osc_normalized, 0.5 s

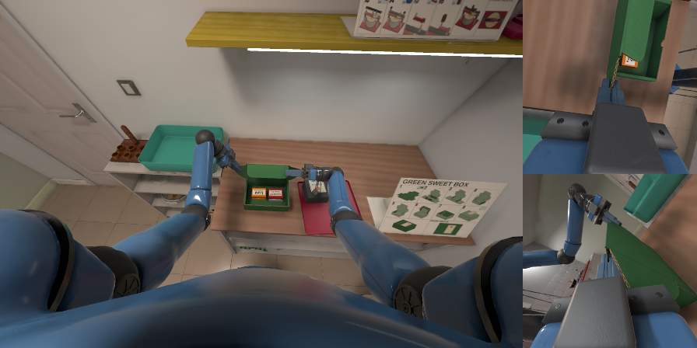R 566 -95 1052, 0 100 0, 67 1 -75, 2. L 592 147 1034, 0 -49 -87, -100 0 0, 6. Base. Camera 100 4 1735, 55 3 -83, 5 -100 0

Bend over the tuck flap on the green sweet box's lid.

[-0.020, -0.001, 0.030, -0.001, 0.267, -0.001, 0.53, 0.000, 0.000, 0.000, 0.000, 0.000, 0.000, 0.90, 0.000, 0.000, 0.000]
